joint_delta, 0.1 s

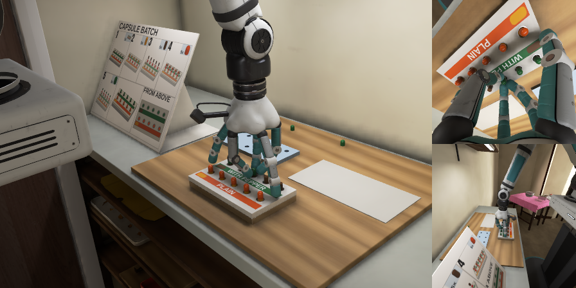R joints 3 38 121 0 21 -3, 493 -23 52, 0 0 -100, 100 0 0, 9, tips 0 -13 146, 92 -30 144, 7 10 146, -7 10 146, -89 -29 145. Torso joints 806. Base. Camera 1 -589 451, 53 74 -41, 79 -61 -8

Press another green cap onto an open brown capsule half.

R500498501501500499501t500499499i502499499m501501499r499502499l498500499 B500500500
